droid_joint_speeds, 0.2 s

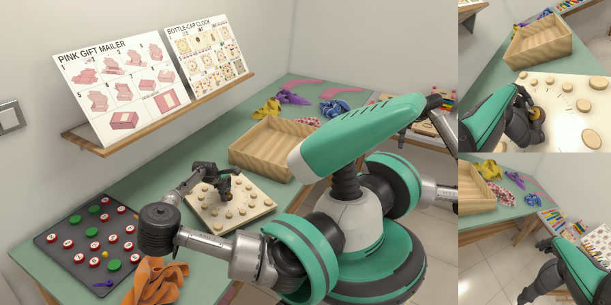R joints 125 138 -66 125 -100 96 -151, 223 -587 207, 1 2 -100, 65 -76 -1, 96, tips 15 -12 123, 21 106 124, 4 106 125, -13 107 122, -28 104 102. L joints 119 43 -108 104 105 -41 7, 528 21 43, -18 -12 -98, -62 79 1, 18, tips 17 -24 107, 17 -69 108, 6 -44 73, -9 -41 65, -21 -40 58. Torso joints 129. Base. Camera -158 595 824, 64 -54 -55, -64 -77 1

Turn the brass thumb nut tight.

[0.00, 0.00, -0.01, 0.00, -0.01, -0.01, 0.00, 0.00, 0.000, 0.000, 0.000, 0.000, 0.000, 0.000, 0.000, 0.000, 0.000, 0.000, 0.000, 0.000, 0.000, 0.000, 0.000, 0.57, -0.07, -0.60, 0.55, -1.51, 0.18, 2.72, 0.82, 0.000, 0.000, 0.000, 0.000, 0.000, 0.000, 0.000, 0.000, 0.000, 0.000, 0.000, 0.000, 0.000, 0.000, 0.000, 0.002, 0.000, 0.000, 0.00]
